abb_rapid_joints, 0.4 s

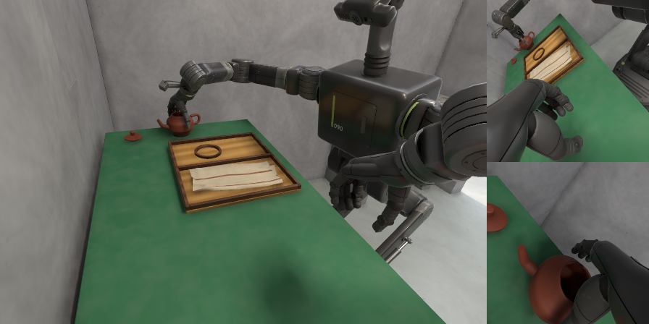R joints 94 73 -77 104 54 -109 105, 481 -495 55, 0 0 -100, 14 -99 0, 96, tips 15 -23 117, 21 116 118, 4 117 119, -12 117 115, -28 115 95. L joints 102 67 -65 96 128 -99 -59, 426 295 174, 0 0 -100, 18 98 0, 40, tips 15 -19 125, 21 -74 125, 4 -74 125, -13 -74 122, -28 -77 109. Torso joints 160. Base. Camera 788 481 466, -46 -73 -51, -86 51 4
T_ROB_R: MoveAbsJ [94.3,72.7,-77.4,103.9,53.6,-108.6,104.9], vmax, fine, tool0;
T_ROB_R: g_MoveTo 96.0;
T_ROB_R: Set_thumb [15.0,-22.6,117.1];
T_ROB_R: Set_index [21.3,116.4,117.9];
T_ROB_R: Set_middle [3.8,117.4,118.9];
T_ROB_R: Set_ring [-12.5,117.4,114.5];
T_ROB_R: Set_little [-28.2,114.7,94.5];
T_ROB_L: MoveAbsJ [101.8,66.6,-64.6,96.3,128.2,-99.1,-59.2], vmax, fine, tool0;
T_ROB_L: g_MoveTo 40.1;
T_ROB_L: Set_thumb [14.8,-19.1,124.6];
T_ROB_L: Set_index [21.1,-74.1,125.2];
T_ROB_L: Set_middle [3.9,-74.5,125.1];
T_ROB_L: Set_ring [-12.7,-74.3,121.8];
T_ROB_L: Set_little [-27.5,-77.2,109.1];
Set_torso [160.4];
Set_base [0.0,0.0,0.0];

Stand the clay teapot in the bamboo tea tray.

T_ROB_R: MoveAbsJ [93.9,72.7,-77.5,103.9,53.4,-108.2,105.2], vmax, fine, tool0;
T_ROB_R: Set_thumb [15.0,-17.8,119.9];
T_ROB_R: Set_index [21.3,111.4,120.7];
T_ROB_R: Set_middle [3.8,111.6,121.8];
T_ROB_R: Set_ring [-12.5,113.4,117.5];
T_ROB_R: Set_little [-28.2,109.7,98.5];
T_ROB_L: g_MoveTo 39.9;
T_ROB_L: Set_thumb [14.7,-19.1,124.5];
T_ROB_L: Set_middle [3.9,-74.8,124.9];
T_ROB_L: Set_ring [-12.7,-74.5,121.9];
T_ROB_L: Set_little [-27.3,-77.2,108.7];
Set_base [0.0,-0.1,0.0];
